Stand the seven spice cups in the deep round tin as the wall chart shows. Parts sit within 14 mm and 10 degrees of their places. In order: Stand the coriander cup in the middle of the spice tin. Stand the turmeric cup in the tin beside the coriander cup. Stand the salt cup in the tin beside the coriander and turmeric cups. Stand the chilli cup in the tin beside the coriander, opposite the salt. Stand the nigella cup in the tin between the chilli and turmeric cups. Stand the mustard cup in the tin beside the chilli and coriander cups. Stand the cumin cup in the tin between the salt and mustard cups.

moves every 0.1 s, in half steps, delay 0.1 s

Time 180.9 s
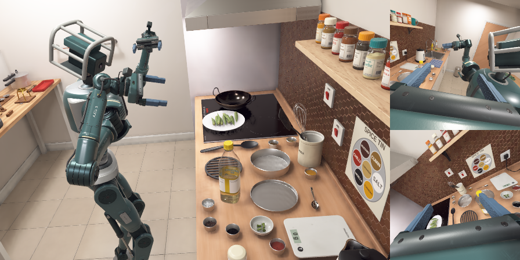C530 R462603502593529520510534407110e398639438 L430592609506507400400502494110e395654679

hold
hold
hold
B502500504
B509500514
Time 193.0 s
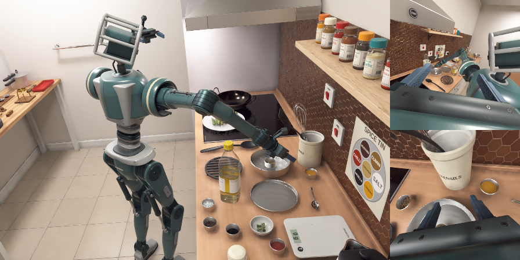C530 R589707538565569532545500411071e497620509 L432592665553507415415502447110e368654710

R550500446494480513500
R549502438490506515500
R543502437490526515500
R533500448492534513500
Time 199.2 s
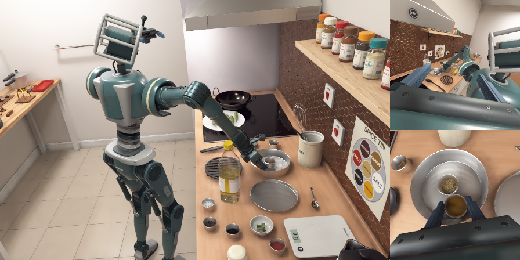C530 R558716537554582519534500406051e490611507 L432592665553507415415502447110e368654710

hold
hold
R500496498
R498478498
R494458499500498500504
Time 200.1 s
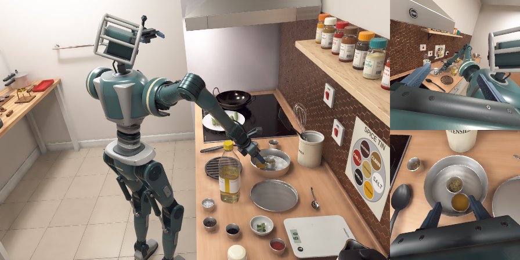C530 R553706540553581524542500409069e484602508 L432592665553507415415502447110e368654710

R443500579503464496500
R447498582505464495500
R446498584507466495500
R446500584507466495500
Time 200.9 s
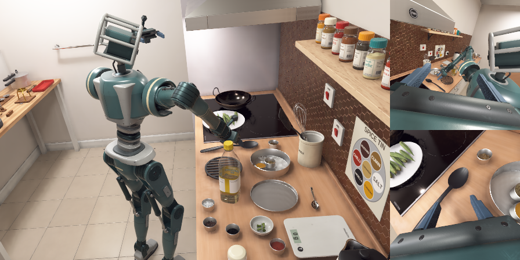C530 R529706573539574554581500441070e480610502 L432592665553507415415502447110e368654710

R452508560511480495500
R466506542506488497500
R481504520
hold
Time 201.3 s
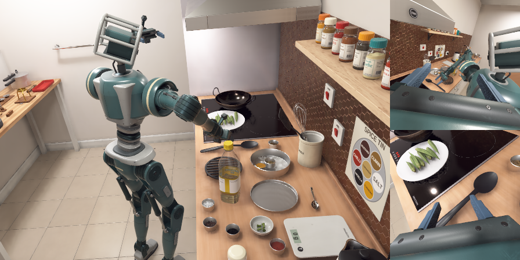C530 R518708586534569565589500454070e481620499 L432592665553507415415502447110e368654710

R500500500
hold
R500500500 B500500499
B500500490
B500500474
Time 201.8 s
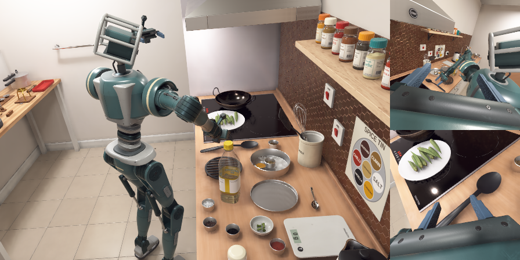C530 R518708587533569565589500455070e481620499 L432592665553507415415502447110e368654710

B500500456
B500500443
B500500437
B500500438
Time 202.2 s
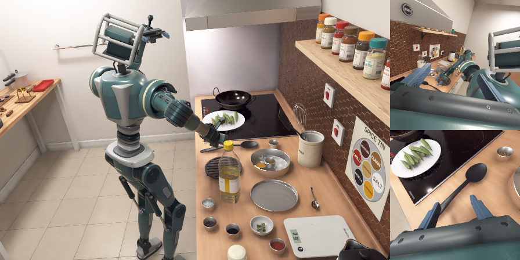C530 R516708573540569560583500445070e470620490 L440592660543507410410502457110e382654712

B500500446
B500500459
B500500477
hold
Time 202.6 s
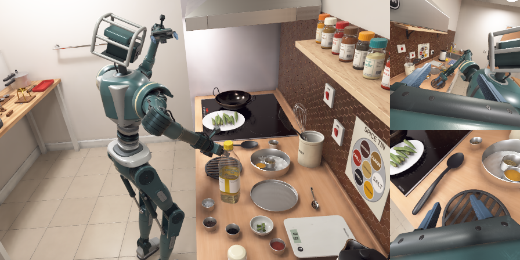C530 R512708554550569553573500432070e453620479 L451592652528507404404502472110e401654712

B500500500
B500500498
B500500495
B500500493
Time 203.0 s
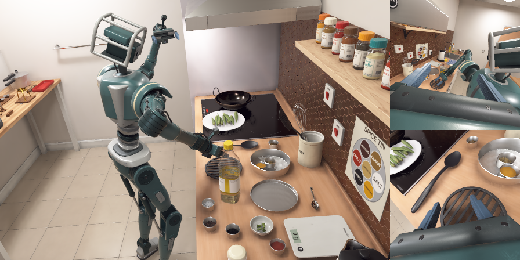C530 R511708552550569552572500431070e451620478 L451592651526507404404502474110e403654712

B500500492
B500500490
B500500488
B500500487
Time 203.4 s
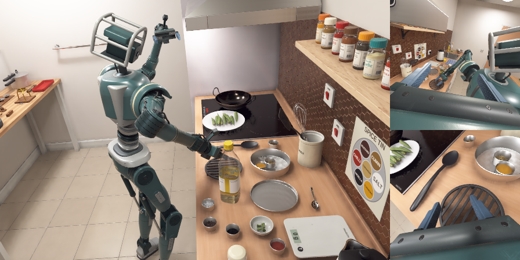C530 R510708549552569551571500429070e449620477 L453592650524507403403502476110e406654712

B500500486
B500500486
B500500485
B500500484
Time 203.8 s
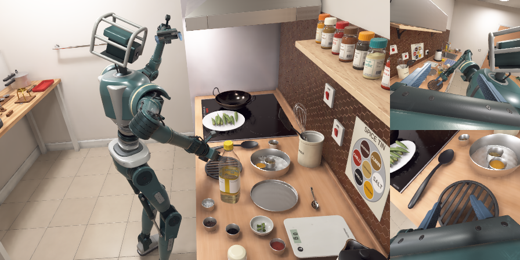C530 R509708544554569549568500426070e444620475 L455592647520507402402502480110e411654712

B500500482
B500500482
B500500482
B500500483
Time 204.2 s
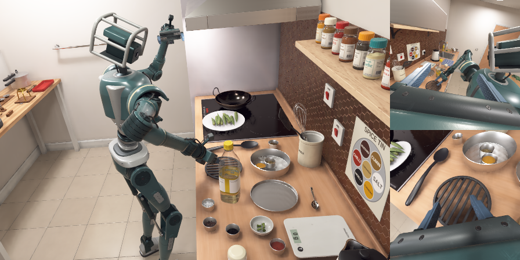C530 R506708539556569546564500423070e438620472 L458592644515507401401502485110e417654711

B500500482
B500500482
B500500483
B500500484
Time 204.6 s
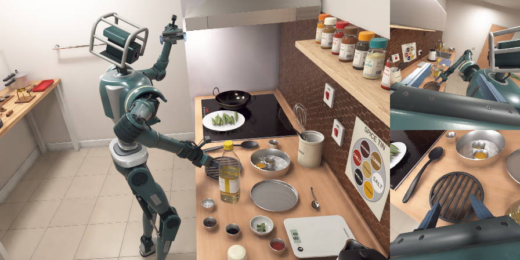C530 R503708533559569543560500420070e431620470 L461592641510507401400502490110e424654709

B500500484
B500500485
B500500486
B500500488
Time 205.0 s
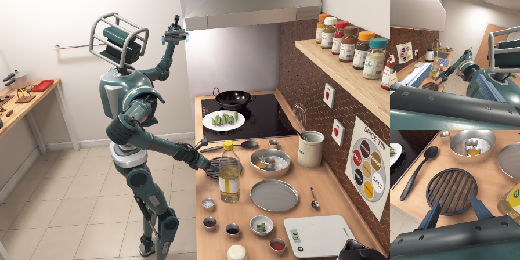C530 R500708528561569540556500417070e426620469 L463592637505507400400502495110e429654708

B500500489
B500500490
B500500491
B500500493
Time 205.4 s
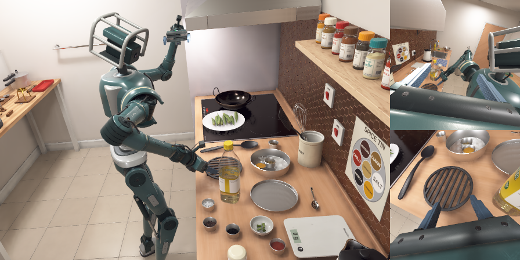C530 R498708524562569538553500415070e422620468 L465592635502507400400502499110e433654707

B500500495
B500500497
hold
B500500499
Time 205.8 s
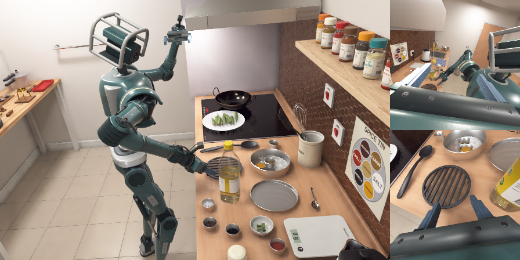C530 R497708523562569537551500414070e419620467 L465592634500507400400502500110e435654706

B500500498
B500500497
B500500495
B500500494
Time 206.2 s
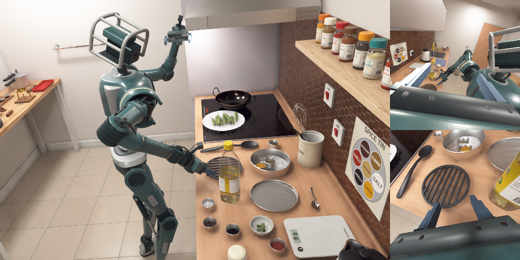C530 R496708522563569537551500414070e419620467 L466592633499507400400502501110e436654706

B500500492
B500500492
B500500492
B500500492
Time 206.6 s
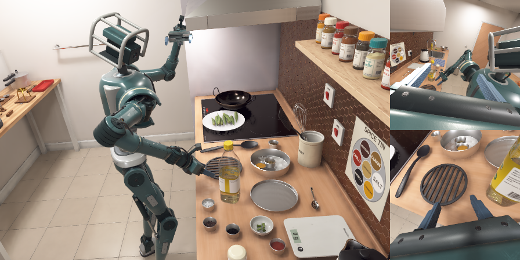C530 R495708520564569535549500413070e416620467 L467592632497507400400502503110e438654705

B500500492
B500500493
B500500495
B500500496
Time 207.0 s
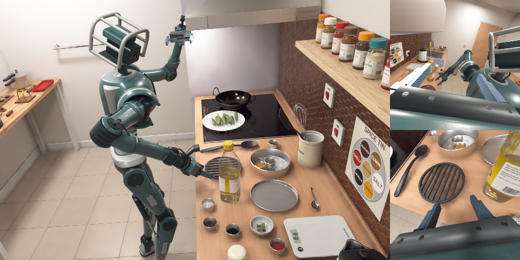C530 R493708517564569534547500412070e413620466 L467592630495507400400502505110e441654704

hold
hold
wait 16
R519500515
R542500532
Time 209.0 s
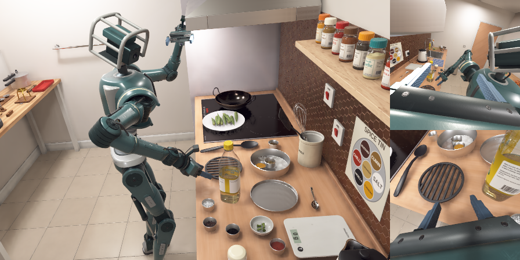C530 R493708517564569534547500411070e412620466 L468592630494507400400502506110e441654704

R567500551497504504500
R574500556495504507500
R544498533496498509500
R506490495497492508500
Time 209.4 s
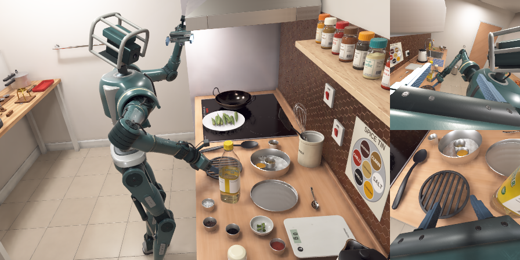C530 R505708526563571532545499411070e432623465 L468592630494507400400502506110e441654704

R465486455497484504500
R434488431499476503500
R426492415500474500500
R433494407502476499500e440446523
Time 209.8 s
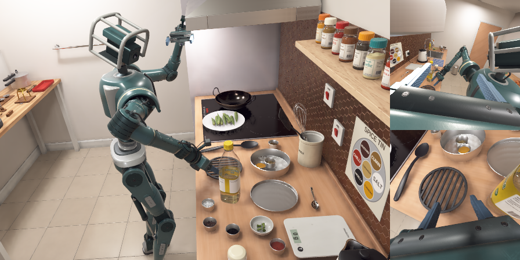C530 R500706520556574537555500417070e427612467 L468592630494507400400502506110e441654704

R451498399504484498500e456470516
R471502393504496495500e465492507
R491508392505510493500
R505510393505520493500
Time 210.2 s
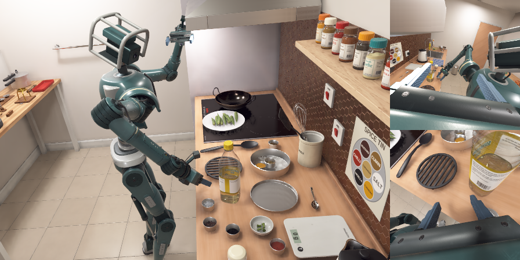C530 R489705498554572544564500423070e416605470 L468592630494507400400502506110e441654704

R509508414506520495500
R505504441503516496500
R503502467501510497500
R499500485
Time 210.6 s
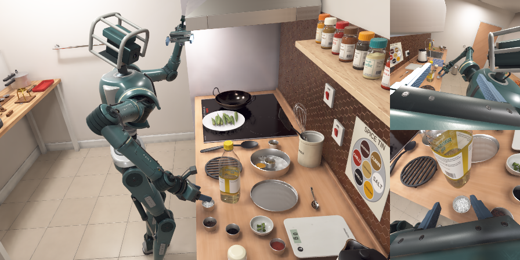C530 R490706480562568539553500415070e412610469 L468592630494507400400502506110e441654704

R500500496
hold
hold
R509524504500500500495
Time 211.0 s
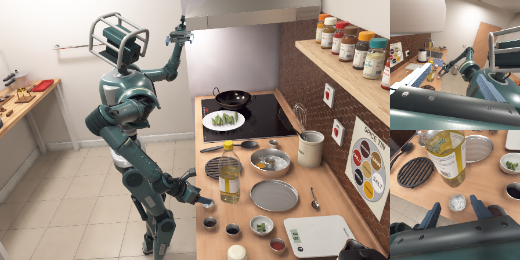C530 R490706478563567538552500415070e411611469 L468592630494507400400502506110e441654704

R519546506500500500492
R520552508
R514542506498500501500
R507524505
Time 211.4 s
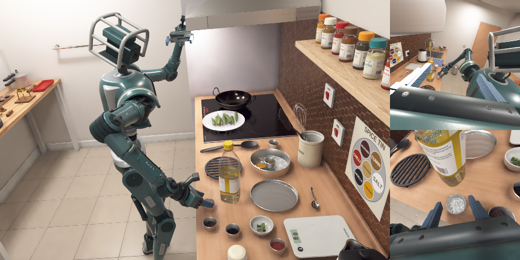C530 R493714479564567538552500415062e415617466 L468592630494507400400502506110e441654704

hold
hold
R500500500500500500482
hold
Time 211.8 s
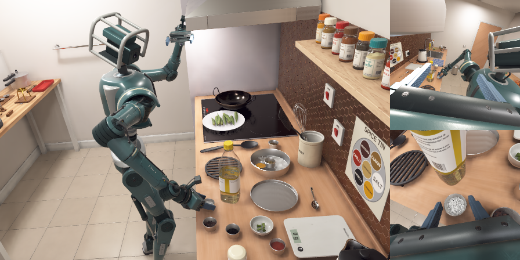C530 R494717479563567538552500414062e416620466 L468592630494507400400502506110e441654704

hold
hold
hold
hold
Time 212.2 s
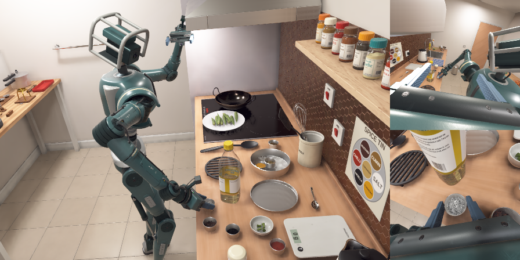C530 R494717479563567538552500414052e416620466 L468592630494507400400502506110e441654704

R500500500500500500490
R500498500
R500482500
R499458503
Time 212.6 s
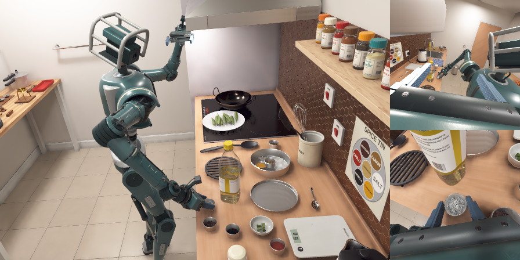C530 R494716479563567538552500414052e416620466 L468592630494507400400502506110e441654704

R493442517500504500500
R488440538502510499500
R488460567502512499500
R492486592502514499500
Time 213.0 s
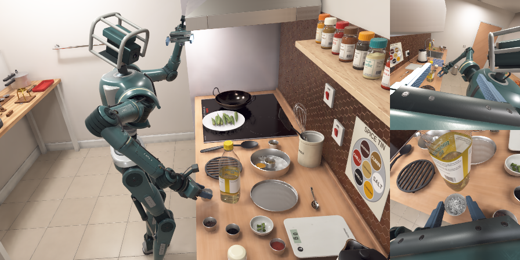C530 R492705485565567535548500412052e411612469 L468592630494507400400502506110e441654704

R506500605500514500500
R517502606500516500500
R539500595500518500500
R563498582500520500500e540600472
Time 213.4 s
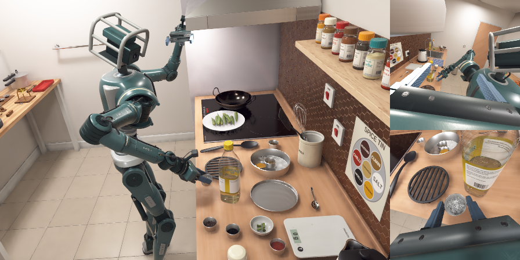C530 R494705507569567528537500407052e404618468 L468592630494507400400502506110e441654704

R583496567500524500500
R592494555498530501500
R592494542497536499500
R587492531497538499500
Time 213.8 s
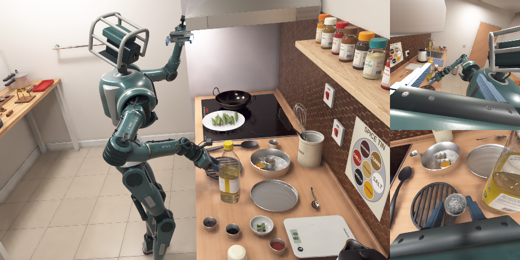C530 R512704521572568514519500402052e420638463 L468592630494507400400502506110e441654704

R578492524499538498500
R570494522499538498500
R564496518499538498500
R558496517499538498500
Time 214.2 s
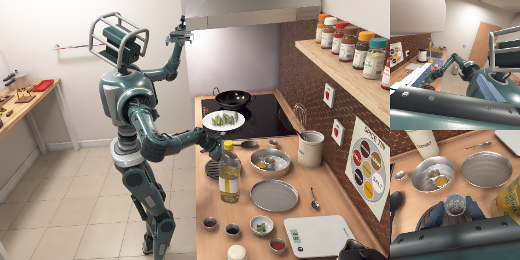C530 R528704526573568493491500400052e451640468 L468592630494507400400502506110e441654704

R555496514499538498500
R552496513499538498500
R549496511500538500500
R547496512502538499500
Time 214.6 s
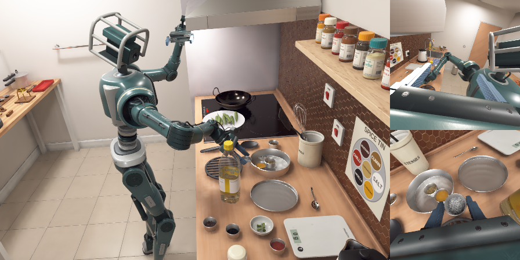C530 R539703529569567472463500407052e473637479 L468592630494507400400502506110e441654704

R544496511501536497500
R541498510499536498500
R540498508500536500500
R541498510500538500500
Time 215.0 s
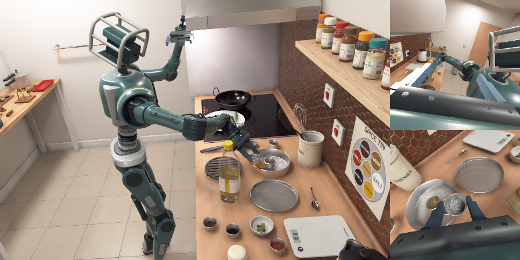C530 R549703531559567455439500421052e486637492 L468592630494507400400502506110e441654704

R539498509500538500500
R538498507499536498500
R539498505499536498500e532502565 Le502500499
R539500505499538498500e531502572
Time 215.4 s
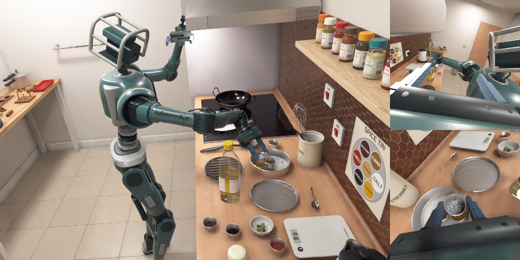C530 R557703533544567440420500441052e495639506 L468592630494507400400502506110e441654704

R538498503501536497500e527508569
R534502500502534499500
R529502496500528500500
R522502495499518498500
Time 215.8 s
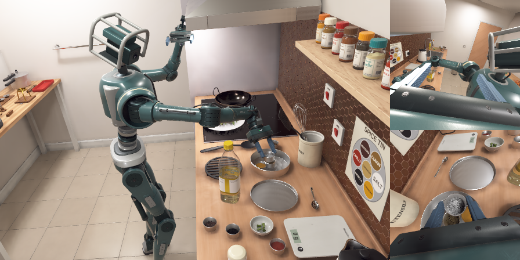C530 R565704533526568431407499464052e500640520 L468592630494507400400502506110e442654703

R513504495499508498500
R508504494
hold
hold
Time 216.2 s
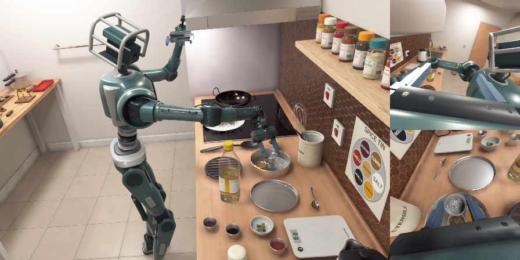C530 R567705532522567429405500470052e502642526 L468592630494507400400502506110e442654703

hold
hold
R500500500500502500500
R500502496
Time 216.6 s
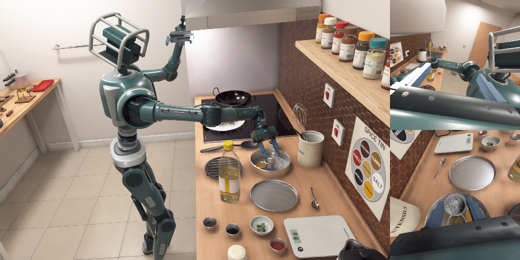C530 R567705532522567429405500470052e501642525 L468592630494507400400502506110e442654703

R498514483
R499528471
R500548478
R500556491
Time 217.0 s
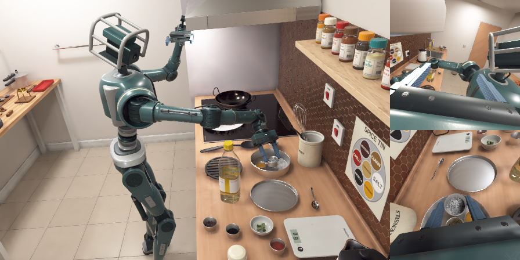C530 R567709528522567429404500470052e501644524 L468592630494507400400502506110e442654703

R500546500500498500500
R500528500
R500512500
hold
